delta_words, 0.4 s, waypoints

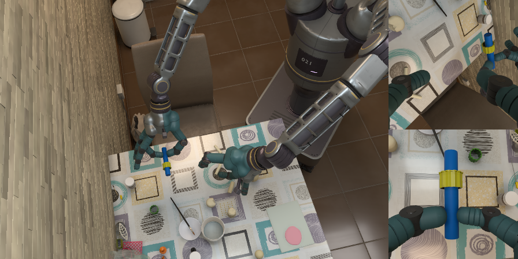R -240 1482 641, -4 85 -53, -97 -15 -17, 13, tips 0 -24 208, 37 124 233, 0 17 210, -37 124 233. L -23 1399 541, -63 76 16, -74 -65 19, 75, tips 0 53 232, 37 -164 207, 0 -50 235, -37 -160 211. Camera 1669, -7 89 46, 100 7 0

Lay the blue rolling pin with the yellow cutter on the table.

R left 17 down 79 near 14 tipaway 3 cw 14 tipleft 4 close 13t500517490i500501500m500473482r500501500 L right 16 down 7 near 4 tipnear 15 cw 4 tipright 8 open 1t500501500i500500500m500500500r500495495
